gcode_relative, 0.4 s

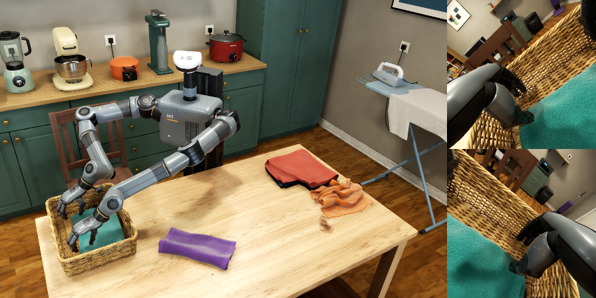R 626 -283 819, 8 -7 -99, 76 -64 11, 44, tips 17 16 124, 26 77 125, 6 77 125, -15 78 121. L 748 -131 823, 14 -10 -98, -75 64 -17, 44, tips 17 -17 124, 26 -77 125, 6 -77 125, -15 -77 121. Base. Camera 1531 722 1915, -80 -29 -53, -36 93 3

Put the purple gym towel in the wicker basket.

T1 G91 G1 X-22.5 Y20.1 Z46.6 A1.4 B1.4 C2.7 S47.0
T2 G91 G1 X-23.0 Y19.1 Z46.6 A2.8 B3.5 C2.8 S46.3
